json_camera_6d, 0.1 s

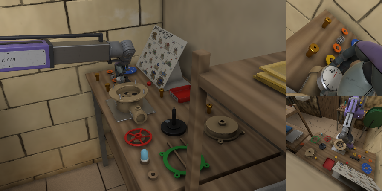R -122 -89 1389, 4 87 48, -36 -44 82, 42, tips 15 18 122, 23 75 123, 6 74 123, -8 29 70, -16 30 60. Base. Camera 694, -4 -87 -49
{"arm": {"position": [-0.122, -0.089, 1.389], "rotation": [-0.933, 0.204, -0.297, -0.359, -0.439, 0.824], "gripper": 0.042, "thumb": [0.015, 0.018, 0.122], "index": [0.023, 0.075, 0.123], "middle": [0.006, 0.074, 0.123], "ring": [-0.008, 0.029, 0.070], "little": [-0.016, 0.030, 0.060]}, "base": [0.000, 0.000, 0.000]}

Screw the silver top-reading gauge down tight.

{"arm": {"position": [-0.122, -0.088, 1.390], "rotation": [-0.988, -0.036, 0.153, 0.151, -0.484, 0.862], "gripper": 0.027, "thumb": [0.018, 0.050, 0.112], "index": [0.022, 0.057, 0.120], "middle": [0.005, 0.056, 0.117], "ring": [-0.008, 0.028, 0.067], "little": [-0.016, 0.030, 0.059]}, "base": [0.000, 0.000, 0.000]}
